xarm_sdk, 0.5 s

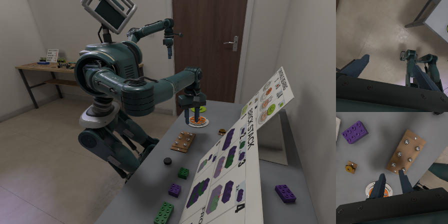R 423 -200 92, -1 0 -100, -93 -36 1, 33. L 299 424 275, 0 0 -100, 0 -100 0, 110. Base. Camera 384 -884 490, -9 89 -46, 100 7 -6
right.set_servo_cartesian([422.9, -199.5, 92.4, 179.7, 0.0, -69.1])
right.set_gripper_position(258)
left.set_servo_cartesian([299.1, 424.1, 274.8, 179.9, 0.0, 0.0])
left.set_gripper_position(850)
base.move(0.0, 0.0, 0.0)

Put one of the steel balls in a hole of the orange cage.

right.set_servo_cartesian([420.2, -208.3, 54.6, 179.8, -0.1, -69.5])
left.set_servo_cartesian([299.3, 424.2, 274.6, 180.0, 0.0, 0.0])
base.move(0.0, -0.2, 0.0)
